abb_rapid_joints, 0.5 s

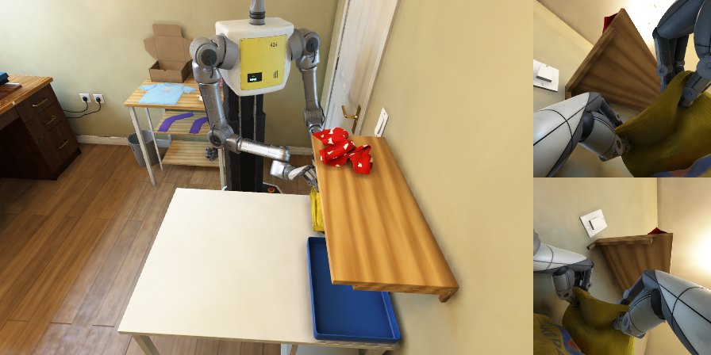R joints 0 -2 -38 94 52 26 -58, 602 44 924, 92 26 -30, 28 9 95, 1, tips 16 36 135, 26 54 136, 2 54 135, -12 51 132. L joints 3 13 -27 93 41 25 -31, 658 147 924, 93 -24 -28, -27 7 -96, 2, tips 16 -37 135, 25 -54 136, 5 -56 137, -11 -52 132. Torso joints 831. Base. Camera 1244 -554 1697, -67 35 -65, 44 90 4
T_ROB_R: MoveAbsJ [0.2,-1.6,-37.7,93.9,51.6,25.6,-57.8], vmax, fine, tool0;
T_ROB_R: g_MoveTo 1.2;
T_ROB_R: Set_thumb [16.1,36.5,135.3];
T_ROB_R: Set_index [26.0,53.6,135.6];
T_ROB_R: Set_middle [1.9,54.2,135.4];
T_ROB_R: Set_ring [-11.6,50.9,131.6];
T_ROB_L: MoveAbsJ [2.9,13.3,-26.5,92.5,41.5,25.0,-30.7], vmax, fine, tool0;
T_ROB_L: g_MoveTo 1.9;
T_ROB_L: Set_thumb [16.2,-37.0,135.0];
T_ROB_L: Set_index [25.1,-54.4,135.8];
T_ROB_L: Set_middle [5.3,-55.7,137.5];
T_ROB_L: Set_ring [-11.2,-51.6,131.9];
Set_torso [831.0];
Set_base [0.0,0.0,0.0];

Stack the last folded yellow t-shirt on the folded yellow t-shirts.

T_ROB_R: MoveAbsJ [-1.6,-1.1,-39.5,95.1,58.3,25.0,-64.6], vmax, fine, tool0;
T_ROB_R: g_MoveTo 0.0;
T_ROB_R: Set_thumb [22.1,81.0,112.9];
T_ROB_R: Set_index [18.9,30.3,123.9];
T_ROB_R: Set_middle [5.7,41.0,128.1];
T_ROB_R: Set_ring [-11.3,50.9,131.6];
T_ROB_L: MoveAbsJ [-0.1,13.8,-25.7,94.5,41.6,22.0,-31.0], vmax, fine, tool0;
T_ROB_L: g_MoveTo 0.0;
T_ROB_L: Set_thumb [22.0,-80.6,112.3];
T_ROB_L: Set_index [18.8,-30.2,124.1];
T_ROB_L: Set_middle [5.4,-38.7,128.2];
T_ROB_L: Set_ring [-11.2,-51.2,131.7];
Set_torso [831.9];
